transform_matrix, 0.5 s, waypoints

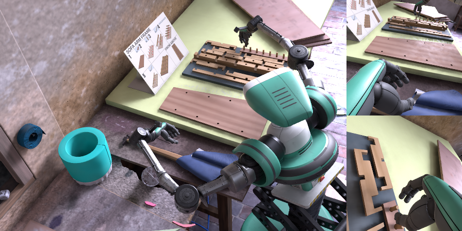R 765 -512 120, -1 -1 -100, 89 -45 0, 28, tips 15 26 124, 24 68 125, 7 68 126, -10 41 66, -22 39 60. L 499 295 172, -48 -46 -75, -70 71 1, 31, tips 15 -24 124, 22 -70 126, 4 -70 125, -13 -71 121, -27 -72 109. Base. Camera -406 944 1445, 57 -41 -71, -68 -73 -12
right matrix: 0.447 0.894 -0.009 0.765 0.894 -0.447 -0.010 -0.512 -0.013 -0.003 -1.000 0.120; gripper: 0.028; thumb: 0.015 0.026 0.124; index: 0.024 0.068 0.125; middle: 0.007 0.068 0.126; ring: -0.010 0.041 0.066; little: -0.022 0.039 0.060
left matrix: -0.529 -0.702 -0.477 0.499 -0.530 0.712 -0.460 0.295 0.662 0.010 -0.749 0.172; gripper: 0.031; thumb: 0.015 -0.024 0.124; index: 0.022 -0.070 0.126; middle: 0.004 -0.070 0.125; ring: -0.013 -0.071 0.121; little: -0.027 -0.072 0.109
base: 0.000 0.000 0.000

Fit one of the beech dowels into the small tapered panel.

right matrix: 0.447 0.894 -0.005 0.764 0.894 -0.448 -0.004 -0.506 -0.006 -0.003 -1.000 0.097; gripper: 0.018; thumb: 0.015 0.031 0.124; index: 0.024 0.064 0.125; middle: 0.007 0.062 0.125; ring: -0.010 0.041 0.065
left matrix: -0.529 -0.702 -0.477 0.499 -0.530 0.712 -0.460 0.295 0.663 0.009 -0.749 0.172; gripper: 0.032; middle: 0.003 -0.070 0.125; little: -0.027 -0.073 0.109
